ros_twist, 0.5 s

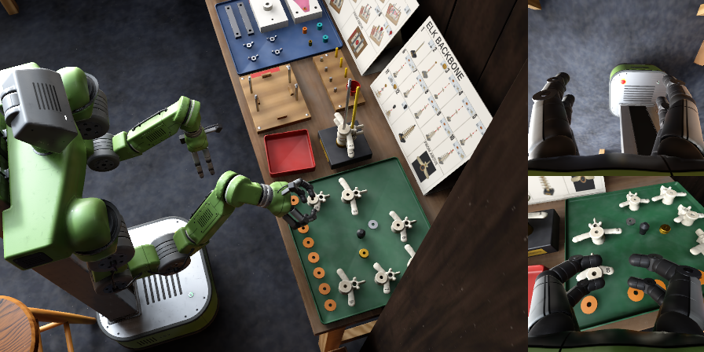R 607 -188 891, 78 -17 -60, -21 -98 0, 33, tips 18 -25 131, 18 24 131, -18 24 131, -18 -24 131. L 342 184 715, 0 0 -100, 0 -100 0, 126, tips 18 74 147, 18 -74 147, -18 -74 147, -18 74 147. Base. Camera 401 -746 2196, 7 47 -88, 96 -28 -7

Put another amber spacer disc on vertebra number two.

right_twist: {linear: {x: -0.039, y: -0.056, z: -0.017}, angular: {x: 0.01, y: -0.01, z: -0.06}}
right_gripper: {position: 0.033}
right_thumb: {thumb_x: 0.000, thumb_y: 0.000, thumb_z: 0.000}
right_index: {index_x: 0.000, index_y: 0.000, index_z: 0.000}
right_middle: {middle_x: 0.000, middle_y: 0.000, middle_z: 0.000}
right_ring: {ring_x: 0.000, ring_y: 0.000, ring_z: 0.000}
left_twist: {linear: {x: 0.000, y: 0.000, z: 0.000}, angular: {x: 0.00, y: 0.00, z: 0.00}}
left_gripper: {position: 0.126}
left_thumb: {thumb_x: 0.000, thumb_y: 0.000, thumb_z: 0.000}
left_index: {index_x: 0.000, index_y: 0.000, index_z: 0.000}
left_middle: {middle_x: 0.000, middle_y: 0.000, middle_z: 0.000}
left_ring: {ring_x: 0.000, ring_y: 0.000, ring_z: 0.000}
cmd_vel: {linear: {x: 0.000, y: 0.000}, angular: {z: 0.000}}
